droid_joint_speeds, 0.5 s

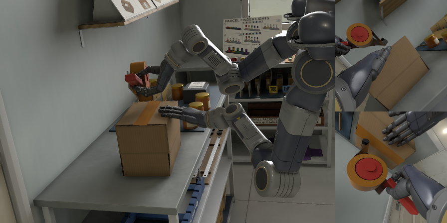R joints 9 62 -51 97 15 -98 -132, 606 -50 335, 100 3 -6, -6 0 -100, 17, tips 13 33 124, 15 67 126, 4 63 126, -11 57 119, -27 58 109. L joints -6 20 -57 89 -47 -50 64, 498 -137 123, 61 -21 -76, -71 27 -64, 29, tips 55 -104 75, 27 -144 97, 4 -153 102, -18 -145 97, -40 -122 86. Torso joints 565. Base. Camera 168 1149 668, 26 -91 -33, -96 -24 -11

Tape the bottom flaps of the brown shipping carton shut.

[-0.02, -0.13, -0.13, -0.01, -0.27, 0.08, 0.23, 0.99, 0.000, 0.000, 0.000, 0.002, 0.005, 0.002, 0.000, 0.000, 0.000, 0.000, 0.000, 0.000, -0.006, 0.002, 0.000, 0.00, 0.00, 0.00, 0.00, 0.00, 0.00, 0.00, 0.67, 0.000, 0.000, 0.000, 0.001, -0.006, -0.010, 0.000, 0.000, 0.000, 0.000, 0.000, 0.000, 0.000, 0.000, 0.000, 0.000, 0.000, 0.000, 0.000]
